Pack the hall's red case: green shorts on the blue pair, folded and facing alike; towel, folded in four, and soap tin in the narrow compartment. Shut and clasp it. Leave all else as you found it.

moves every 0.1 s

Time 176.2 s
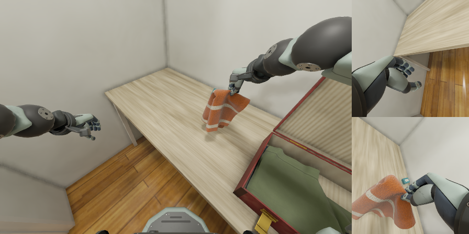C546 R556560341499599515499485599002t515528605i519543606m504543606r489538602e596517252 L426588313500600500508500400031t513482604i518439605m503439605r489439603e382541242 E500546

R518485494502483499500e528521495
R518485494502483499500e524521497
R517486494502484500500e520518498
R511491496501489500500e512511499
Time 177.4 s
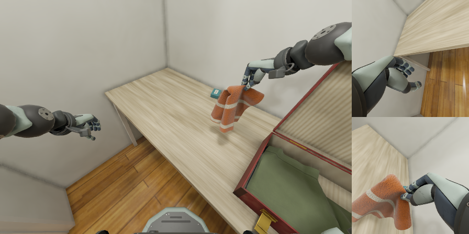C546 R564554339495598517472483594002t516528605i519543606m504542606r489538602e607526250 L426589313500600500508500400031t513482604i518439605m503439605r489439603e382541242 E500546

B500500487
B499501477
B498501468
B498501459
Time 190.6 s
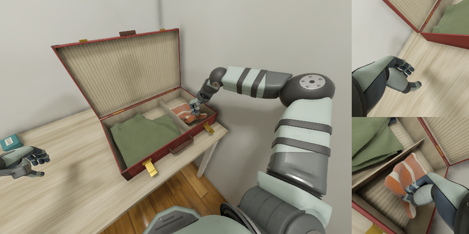C546 R530614362516596477443528578002t511527605i518541605m503542606r489538602e581539305 L400589282500600500542500409031t513482604i518439605m503439605r489439603e384541200 E480546

R508509490496500497500
R506508492496500497500
R504507494496500497500
R504507494497500497500
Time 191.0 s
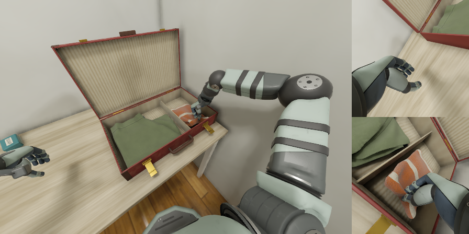C546 R533617359520594472445535576002t511527605i518541605m503542606r489538602e580540306 L400589282500600500542500409031t513482604i518439605m503439605r489439603e384541200 E480546

R504507494497500497500t507542475
R504506494497500498500
R503503497
R502501498499500499500
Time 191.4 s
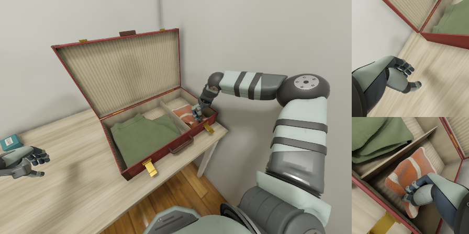C546 R534619357522592469446538575002t511527605i518541605m503542606r489538602e580540306 L400589282500600500542500409031t513482604i518439605m503439605r489439603e384541200 E480546

hold
hold
R500500499t507542477i496476486m502486492
R500500500t505533484i497485492m501493495r500505501
Rt502511496i499506500m500507499r499512501
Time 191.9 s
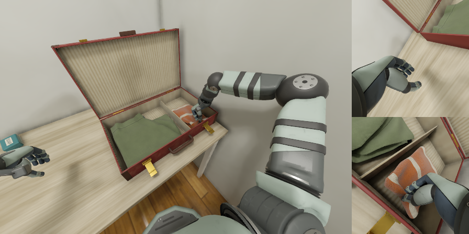C546 R534619357523592469446539575002t511527605i518541605m503543606r489540602e579540307 L400589282500600500542500409031t513482604i518439605m503439605r489439603e384541200 E480546

R500499500t501494499i500516500m501514499r499521502
Rt501492500i500517500m501513500r500515500
R499500500500499500500t501489500i499515499m501514500r501509499
Rt501494500i499508500m500507500r501504499
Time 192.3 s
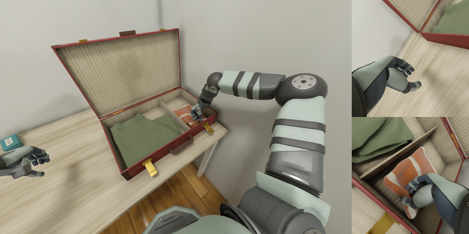C546 R534620358523592469445539574026t512520605i518559605m504559605r489557602e579540307 L400589282500600500542500409031t513482604i518439605m503439605r489439603e384541200 E480546

Rt500498500i499502500m500502500
R500499500t500501500i500498500r500502500
R500498500500500501500
R499492501501500501500
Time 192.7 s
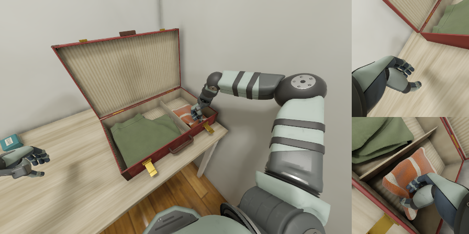C546 R533619358523592469445539574027t513520605i518559605m504559605r489559602e578540307 L400589282500600500542500409031t513482604i518439605m503439605r489439603e384541200 E480546

R498484503502500502500
R497480504503500502500
R497479503504500503500e503497496
R497476501505500504500e507497494
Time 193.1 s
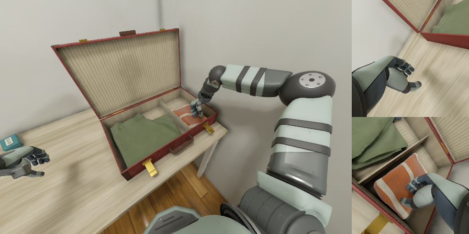C546 R532611360520594473444533576026t513520605i518559605m504559605r489559602e579538305 L400588282500600500542500409031t513482604i518439605m503439605r489439603e384541200 E480546

R497472500507500505500
R497470499508500505500
R496470497508500506500
R493471497508500506500
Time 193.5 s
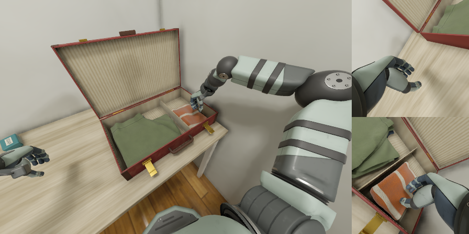C546 R530599360512598484442520579026t513520605i518559605m504559605r489559602e585535300 L400588282500600500542500409031t513482604i518439605m503439605r489439603e384541200 E480546

R490473496508500506500
R488473496507500506500
R488473496507500506500
R488473496508500506500
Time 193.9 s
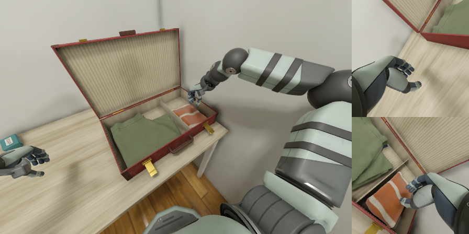C546 R525588359504600494441507580026t513520605i518559605m504559605r489559602e588533296 L400588282500600500542500409031t513482604i518439605m503439605r489439603e384541200 E480546

R489475495508500505500
R493484496505500503500
hold
R500499500
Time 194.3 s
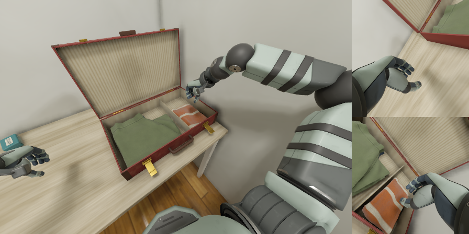C546 R522583358500600500440500580026t513520605i518559605m504559605r489559602e589532294 L400588282500600500542500409031t513482604i518439605m503439605r489439603e384541200 E480546

hold
R500500501500501500500
R498503507500507501500
R494506514500514501500
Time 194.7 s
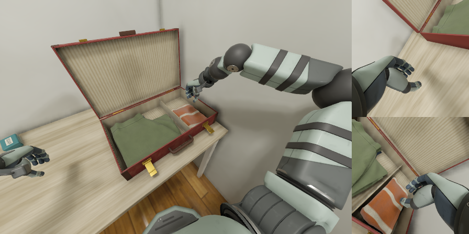C546 R521583360500600500443500582026t513520605i518559605m504559605r489559602e588532295 L400588282500600500542500409031t513482604i518439605m503439605r489439603e384541200 E480546

R492508518500518500500
R492508519500518500500e475497514
R492508519500518500500e474499515
R493508519500518500500
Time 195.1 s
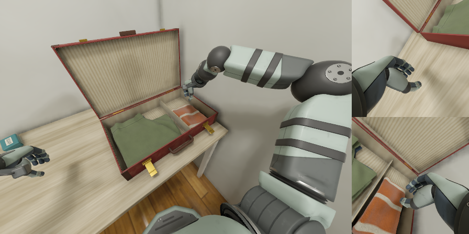C546 R518588369500600500469500595026t513520605i518559605m504559605r489559602e579530300 L400589282500600500542500409031t513482604i518439605m503439605r489439603e384541200 E480546

R493508519500518500500
R493509519500518500500
R492508519500518500500
R493508519500518500500
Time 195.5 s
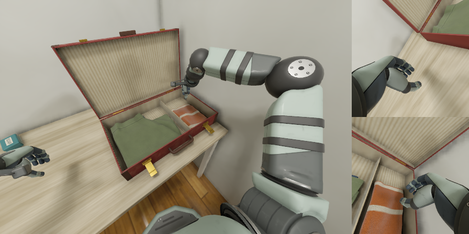C546 R514591377500600500495500600026t513520605i518559605m504559605r489559602e566530305 L400589282500600500542500409031t513482604i518439605m503439605r489439603e384541200 E480546

R493508519500518500500
R494509519500518500500
R493509519500518500500
R494510519500518500500
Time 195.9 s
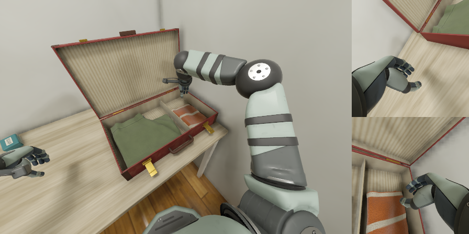C546 R511595385500600500521500598026t513520605i518559605m504559605r489559602e550533309 L400589282500600500542500409031t513482604i518439605m503439605r489439603e384541200 E480546

R495515517500518500500
R497520515500517500500
R498524514500517500500
R499525513500516500500
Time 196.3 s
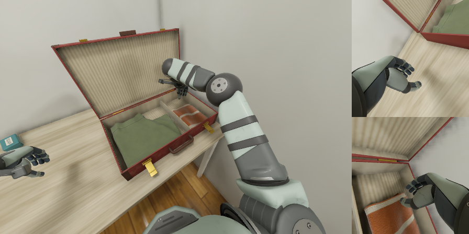C546 R509603392500600500544500590026t513520605i518559605m504559605r489559602e534542313 L400589282500600500542500409031t513482604i518439605m503439605r489439603e384541200 E480546

R499522511500514499500
R502519510500513499500e458542498
R502516509500511500500e463546496
R499513509501510501500e475542497
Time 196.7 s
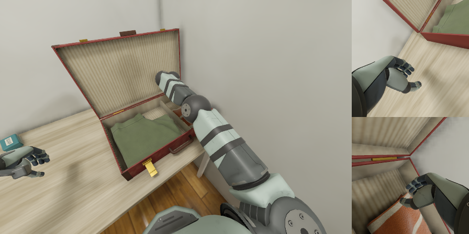C546 R508611396500600500558500581026t513520605i518559605m504559605r489559602e518559312 L401589282500600500542500409031t513482604i518439605m503439605r489439603e384541200 E480546

R497513509501510501500
R501514507500511500500
R504510503500508499500
R504504500500504499500
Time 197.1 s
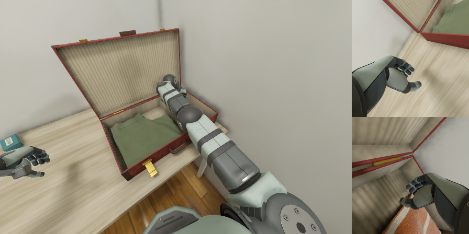C546 R507616399500600500567500574026t513520605i518559605m504559605r489559602e515570312 L401589282500600500542500409031t513482604i518439605m503439605r489439603e384541200 E480546

hold
hold
R502499499
hold
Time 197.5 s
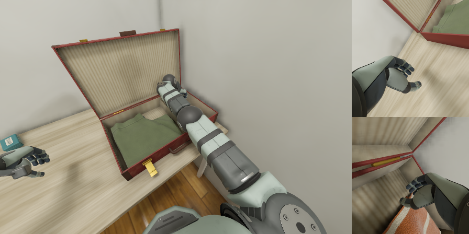C546 R507616399500600500568500574026t513520605i518559605m504559605r489559602e515570312 L401589282500600500542500409031t513482604i518439605m503439605r489439603e384541200 E480546

Re499496500
Re500486498
Re500481497
Re499483497
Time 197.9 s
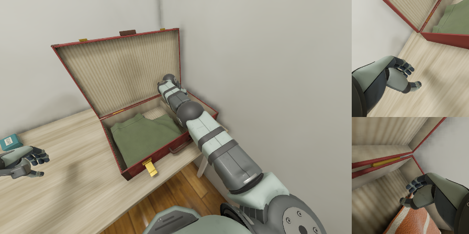C546 R507616399500600500568500574026t513520605i518559605m504559605r489559602e514564311 L401588282500600500542500409031t513482604i518439605m503439605r489439603e384541200 E480546

Re499486497
R501500498
Re499492497
R502497497500498501500t500498500i500502500m500502500r500502500
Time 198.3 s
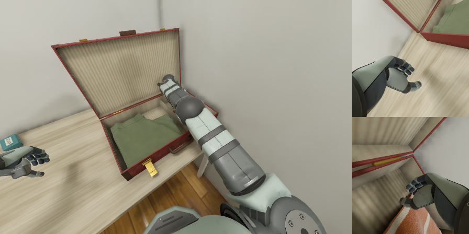C546 R507616399501600500568500574026t513520605i518559605m504559605r489559602e514559310 L401589282500600500542500409031t513482604i518439605m503439605r489439603e384541200 E480546

R504486491500492500500t500494500i500506500m500506500r500506500
R503477485499485499500t500491500i500509500m500509500r500509500
R503472481499481498500t500489500i500511500m500511500r500511500
R504472481499481499500t500488500i500511500m500511500r500511500
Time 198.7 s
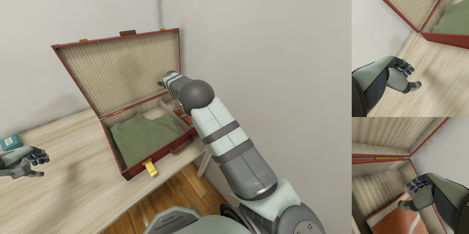C546 R508607394503600500551499586045t512511605i518568605m504569605r489569603e515542304 L401588282500600500542500409031t513482604i518439605m503439605r489439603e384541200 E480546

R504473482499481499500t500488500i500512500m500511500r500511500e506463479
R505473483499481498500t500488500i500512500m500512500r500511500
R505473483499481498500t500489500i500510500m500511500r500511500
R504474482499481498500t500492500i500507500
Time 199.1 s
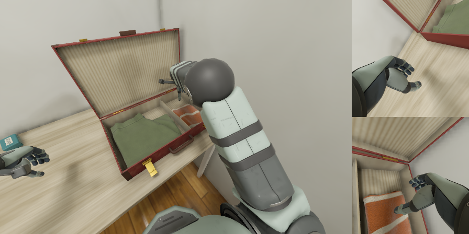C546 R510596387506600499526499597074t512496605i518583605m503582606r489583603e518528295 L401588282500600500542500409031t513482604i518439605m503439605r489439603e384541200 E480546

R505482482499481498500
R505490482500481498500
R505495482501481497500
R505495482502481497500
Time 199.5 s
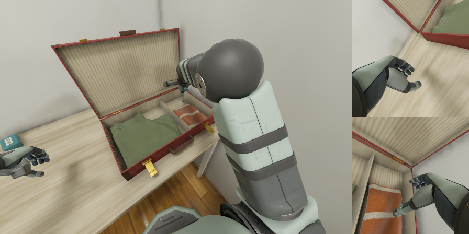C546 R512592381510600501502498600078t512494605i518585605m503584605r489585603e521519288 L400588282500600500542500409031t513482604i518439605m503439605r489439603e384541200 E480546

R506495482501481497500
R506495482501482498500
R506495482501482497500
R506495482502481497500
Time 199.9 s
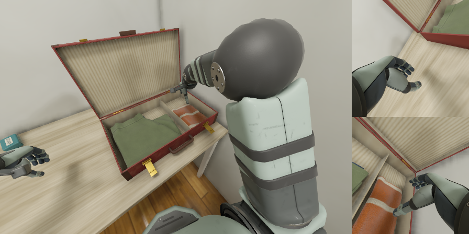C546 R514590374513599506475497597078t512494605i518585605m503584605r489585603e525513282 L400588282500600500542500409031t513482604i518439605m503439605r489439603e384541200 E480546

R505495482502481497500
R505495482501481498500
R506495482501481497500
R506495482501481497500
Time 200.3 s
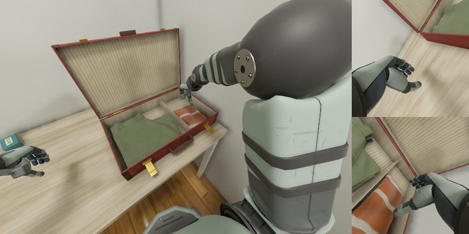C546 R516588366516598513447497585078t512494605i518585605m503584605r489585603e530509277 L400588282500600500542500409031t513482604i518439605m503439605r489439603e384541200 E480546

R506495482501481497500e507494493
R506495482501481498500e507495494
R506495482501481497500e510495494
R506496484501483497500
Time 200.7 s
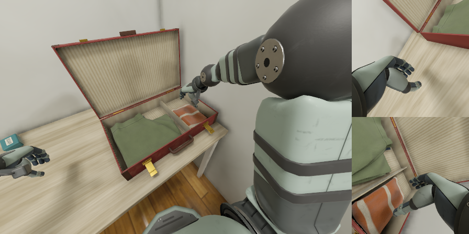C546 R518586360516597518428499570078t512494605i518585605m503584605r489585603e534507274 L400589282500600500542500409031t513482604i518439605m503439605r489439603e384541200 E480546

R504497490501489499500
R502499496500496500500
hold
hold
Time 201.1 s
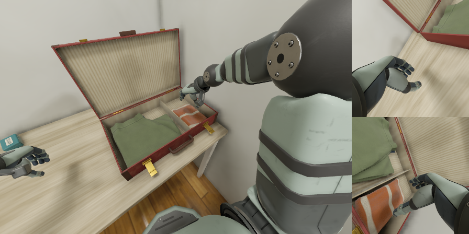C546 R519585357516597520422500562078t512494605i518585605m503584605r489585603e536506273 L400589282500600500542500409031t513482604i518439605m503439605r489439603e384541200 E480546

hold
R501499499
R502499499
R502500499
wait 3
B500502504
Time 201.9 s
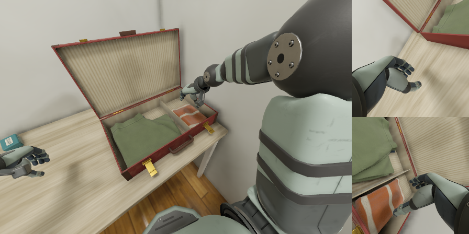C546 R519586357516597520422500563078t512494605i518585605m503584605r489585603e536506273 L400589282500600500542500409031t513482604i518439605m503439605r489439603e384541200 E480546

B501506514
B501511528
B502517542
B502523555
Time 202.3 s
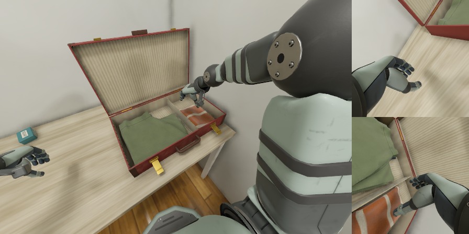C546 R519586357515597520422500563078t512494605i518585605m503584605r489585603e535506273 L400588282500600500542500409031t513482604i518439605m503439605r489439603e383541200 E480546

B502527565
B502529572
B502531577
B502532578
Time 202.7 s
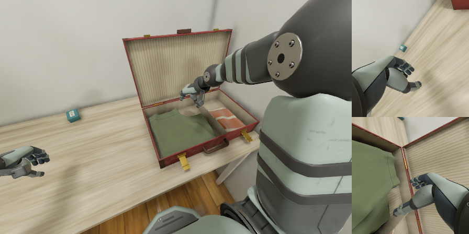C546 R519586357516597520422500563078t512494605i518585605m503584605r489585603e536506273 L400589282500600500542500409031t513482604i518439605m503439605r489439603e384541200 E480546

B502531577
B502529572
B502527566
B502523556
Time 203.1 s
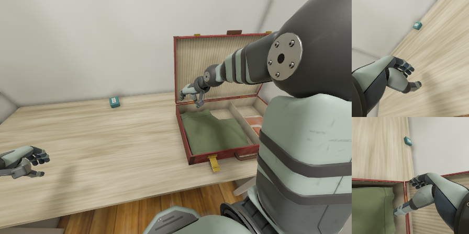C546 R519585357516597520422500563078t512494605i518585605m503584605r489585603e536506273 L401589282500600500542500409031t513482604i518439605m503439605r489439603e385541200 E480546

B502518544
B501512531
B501506516
B502503508
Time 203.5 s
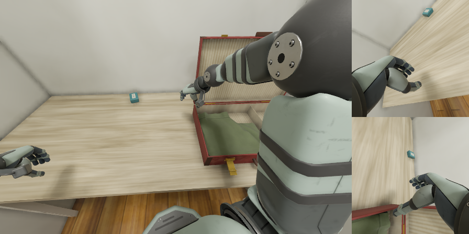C546 R519585357516597520422500563078t512494605i518585605m503584605r489585603e537506273 L401589282500600500541500409031t513482604i518439605m503439605r489439603e385541201 E480546

B505504513
B509507527
B514512542
B518516554
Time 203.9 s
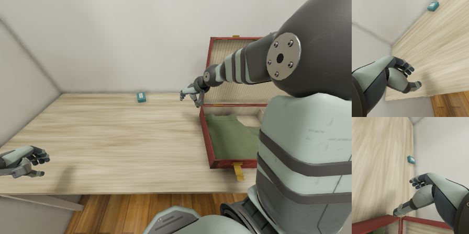C546 R519586357515597520422500563078t512494605i518585605m503584605r489585603e535506273 L400588282500600500542500409031t513482604i518439605m503439605r489439603e383541201 E480546

B521519564
B524521571
B525523576
B526523578
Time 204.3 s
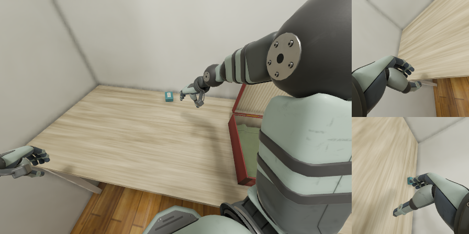C546 R519586357516597520422500563078t512494605i518585605m503584605r489585603e532506275 L400588282500600500542500409031t513482604i518439605m503439605r489439603e383541198 E480546

B525523578
B524522574
B522520568
B519517559
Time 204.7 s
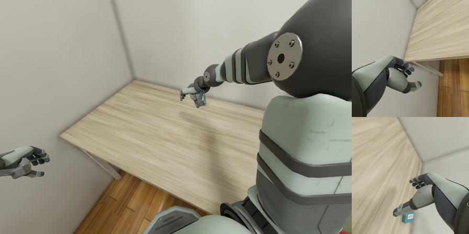C546 R519586357516597520422500563078t512494605i518585605m503584605r489585603e536506273 L401589282500600500542500409031t513482604i518439605m503439605r489439603e385541200 E480546

B516514548
B512511535
B507506522
hold
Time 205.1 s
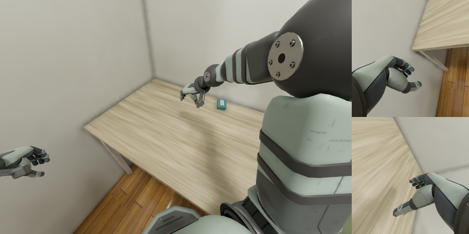C546 R519585357516597520422500563078t512494605i518585605m503584605r489585603e537506273 L401589282500600500541500409031t513482604i518439605m503439605r489439603e385541200 E480546

hold
hold
hold
hold
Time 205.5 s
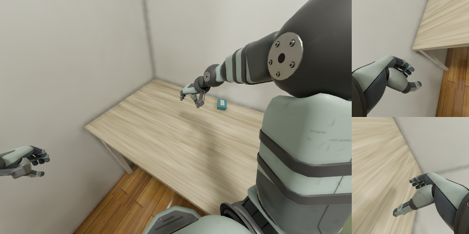C546 R519585357516597520422500563078t512494605i518585605m503584605r489585603e536506273 L400588282500600500542500409031t513482604i518439605m503439605r489439603e384541201 E480546

hold
hold
hold
R518503509501497500500
